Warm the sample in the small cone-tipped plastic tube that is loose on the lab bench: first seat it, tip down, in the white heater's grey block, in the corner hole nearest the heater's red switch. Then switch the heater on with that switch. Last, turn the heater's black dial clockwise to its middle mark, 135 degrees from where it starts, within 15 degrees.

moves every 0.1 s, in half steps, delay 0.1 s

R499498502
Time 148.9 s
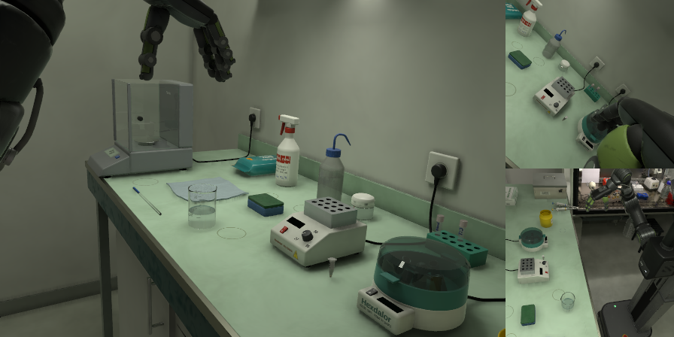C514 R477502401500600500585500552084t516498613i525600610m507602614r489602610l471598591e439513336

Ri499500500m500499500
Ri497500500m499483499r499492502l500498501
R497500503i495500500m499459487r498467499l501481506
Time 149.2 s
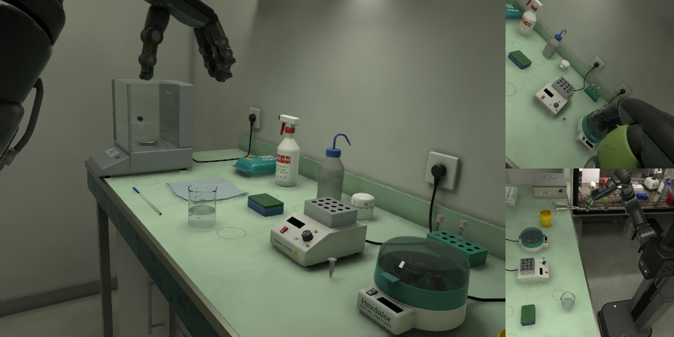C514 R477502401500600500585500552084t516498613i525600610m507601614r489602610l471597591e439513336

Ri494500499m500452466r499447480l502457498
Ri495500499m500468462r500455457l503450477
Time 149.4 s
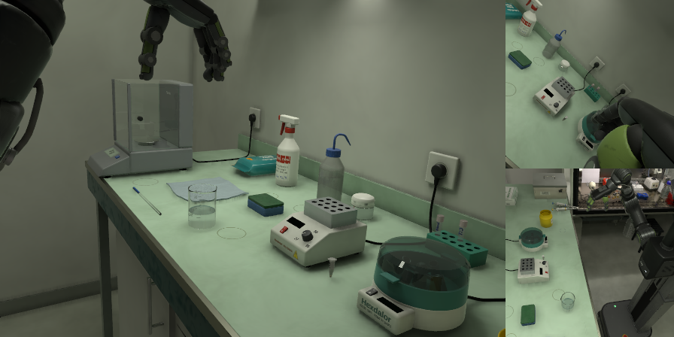C514 R477502401500600500585500552072t516498613i521600610m506573609r487580612l471586595e439513336

Rm501487470r501478456l503467463
Rl501488469
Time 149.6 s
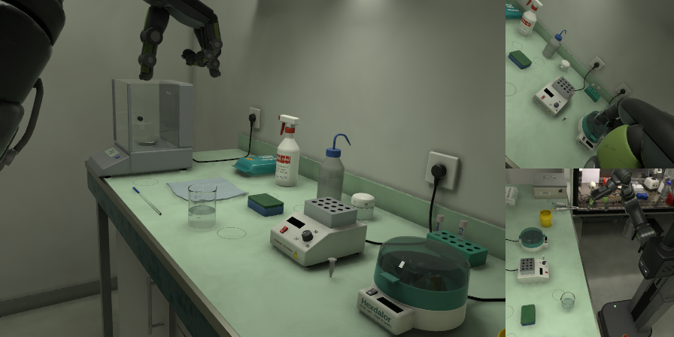C514 R477502401500600500585500552061t516498613i518600609m506551580r487546582l474548582e439513336

Rm500499494
Rr500500497l500500495
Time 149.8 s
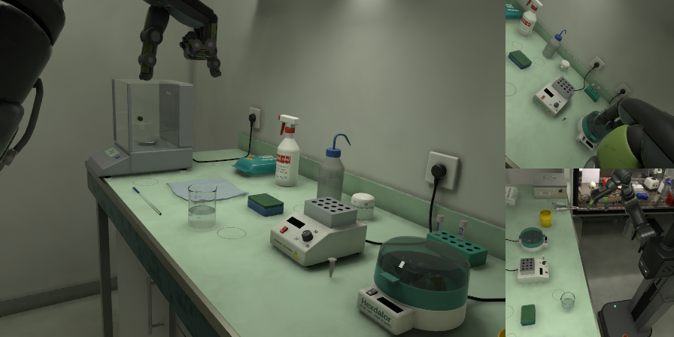C514 R477502401500600500585500552061t516498613i517600609m506550572r488546566l474544561e439513336

Rm500500499
hold
hold
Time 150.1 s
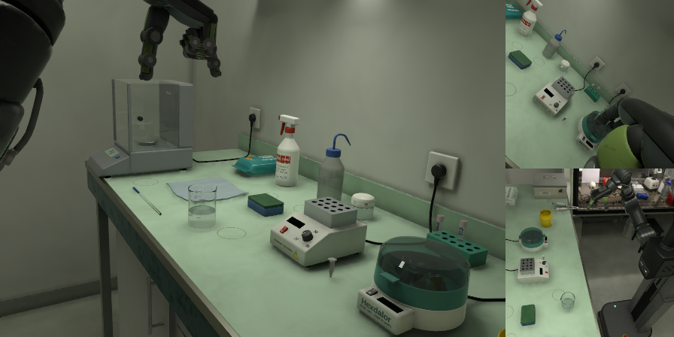C514 R477502401500600500585500552061t516498613i517600609m506550571r488546564l474543558e439513336

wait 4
R515516510498496499500t500504500i499494500
R534534519500492497500t500509499i500486493e514522502
R556556530500486497500t500511495i502483489
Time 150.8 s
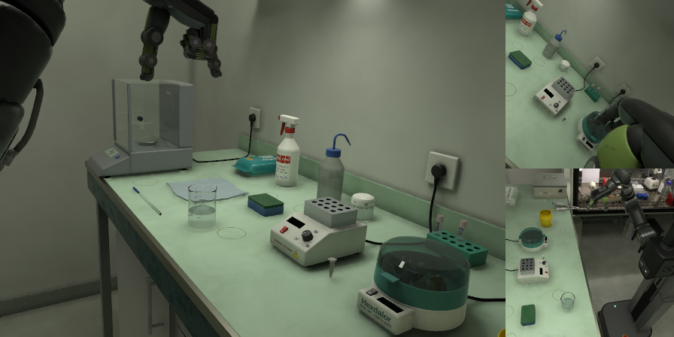C514 R478503401500600500585500553059t516499613i517598609m506550571r488546564l474543558e439513336

R568568538501482496500t501512490i502488489
R571574540501482496500t502513485i502490494
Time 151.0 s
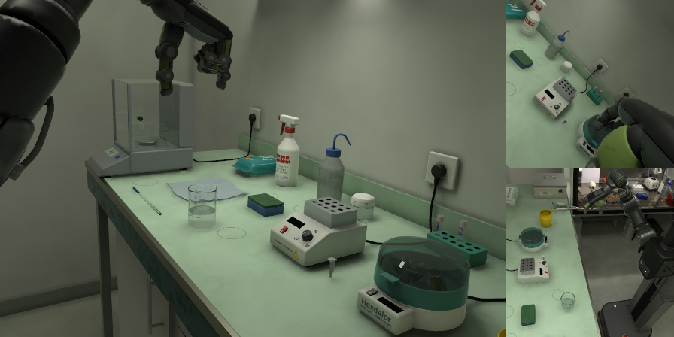C514 R483509404501600500582499557045t516506612i518585603m506550571r488546564l474543558e441516336

R571576540501482496500t502511488i501490498
R572574539501482496500t501510493i501495500
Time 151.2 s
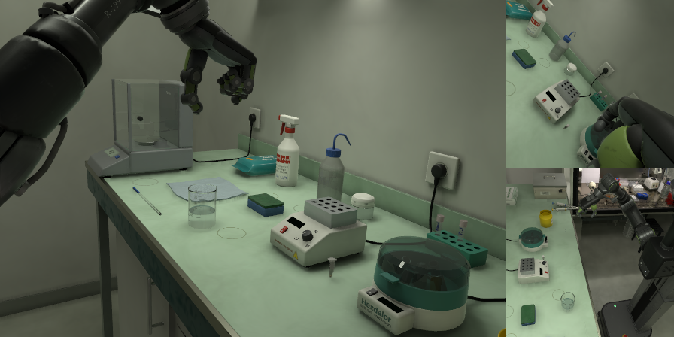C514 R491517408502600500578498563034t517515605i519580598m506550571r488546564l474543558e443518337

R574576540502482494500t500509497i500495500
R574576540502482494500t500503499
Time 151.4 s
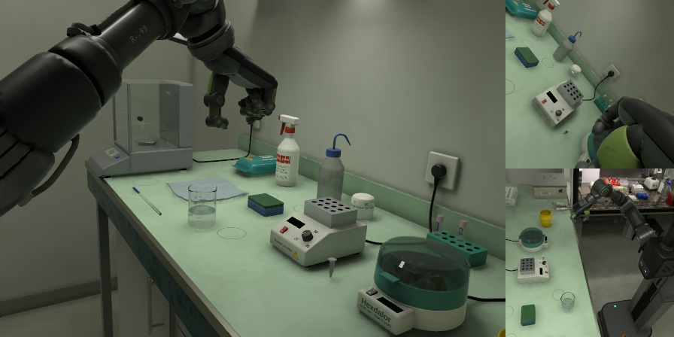C514 R499524412503600500574497568025t518521598i520574598m506550571r488546564l474543558e444520338

R574576540502482494500t501504498i501493498m500500498r500500498l500501499
R574574540501480493500t500501500i500499500m501500500r500500499l500501500
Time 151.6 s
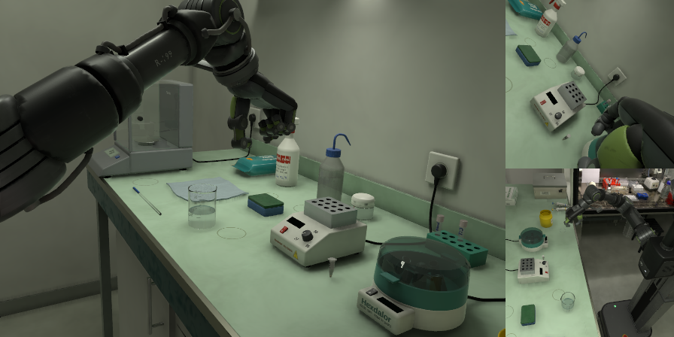C514 R507532416505600501569496572020t518525597i520572598m506550571r488546564l474543558e446520340

R574574540501482493500t500503500m500500501
R572574539502482494500t500501500i500500501m500500501
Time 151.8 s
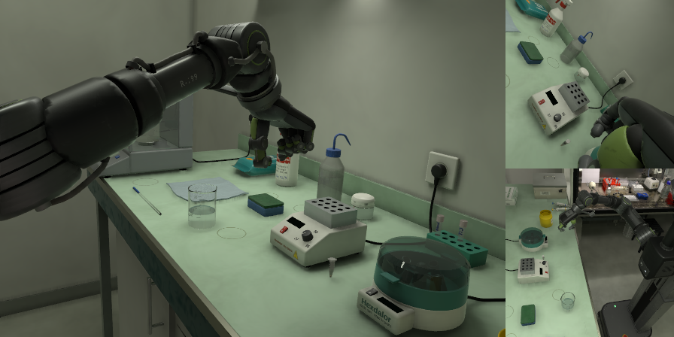C514 R515540420506600502563495577017t519526597i521569597m506550570r488546563l474544557e449520343

R574576540502482494500t501506498i501495498m500500498r500500499l500500499
R572574539502482494500t500501500i500501500m500500499r500500501l500499500
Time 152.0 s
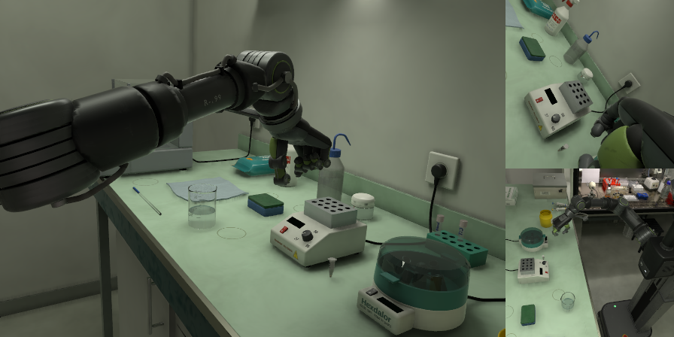C514 R522549424507600502558494581017t519528597i520571598m506550571r488546563l474544558e452520349

R569576539501482493500m500500501
R562574535500486494500m500500501
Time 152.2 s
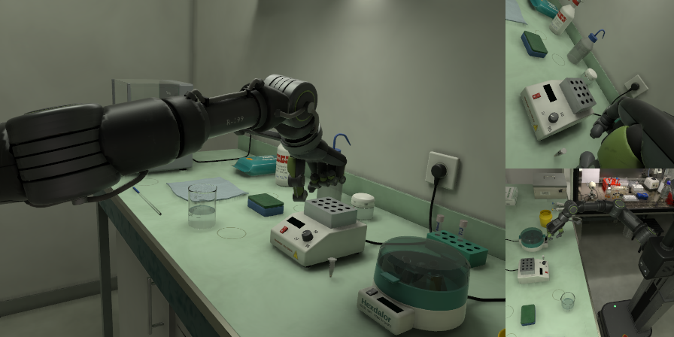C514 R530557428509600503552493585013t519530596i521568596m507550569r488546563l474544557e456522355

R553574530501490496500
R538576523501492496500
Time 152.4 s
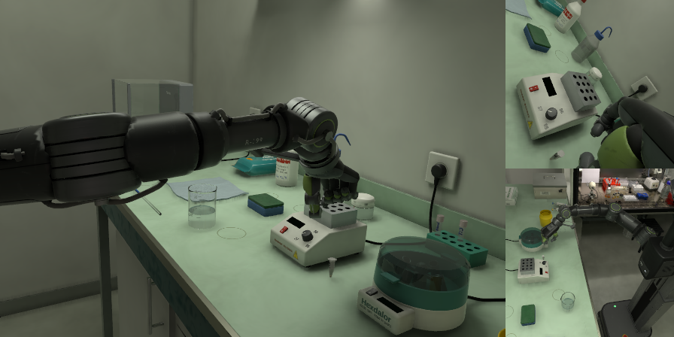C514 R537565432510599503547492588015t519529597i520571597m506550571r488546564l474544558e459525364

R527576515
R518562510
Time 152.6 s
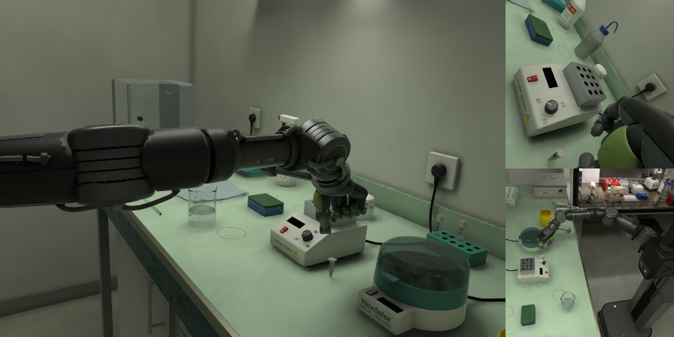C514 R542573435510599504544492589016t519529597i520572598m506550571r488546564l474544558e461529370

R510546506
R502522504
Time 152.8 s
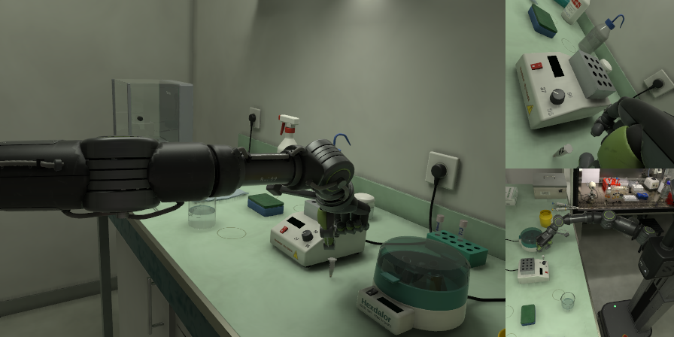C514 R544581436511599504544492589016t519529597i520572598m506550571r488546564l474544558e462533374

R499506502
hold
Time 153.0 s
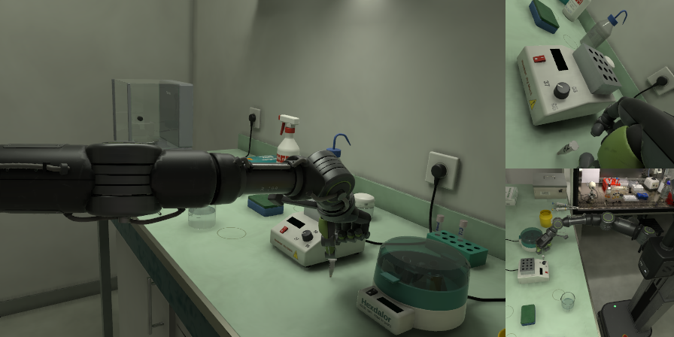C514 R545584436511599504544491589016t519529597i520572598m506550571r488546564l474544558e462534376

hold
hold
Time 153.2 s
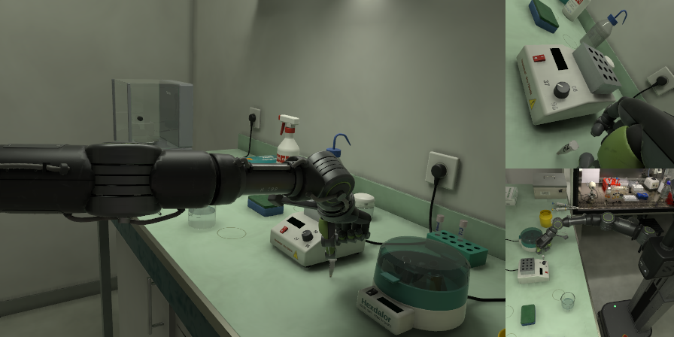C514 R545584436511599504544491589016t519529597i520572598m506550571r488546564l474544558e462534376

hold
R496496502
R495494503
hold
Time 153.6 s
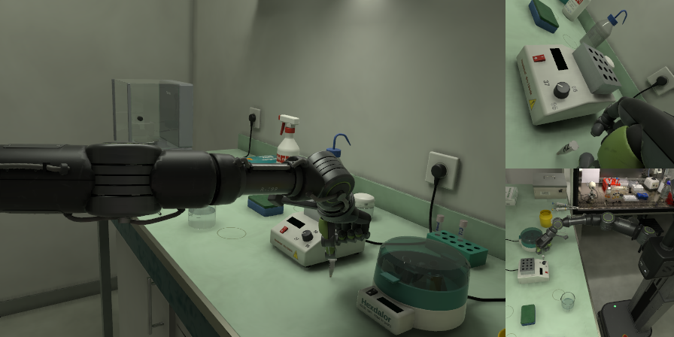C514 R545584436511599504544491589016t519529597i520572598m506550571r488546564l474544558e462534376

hold
hold
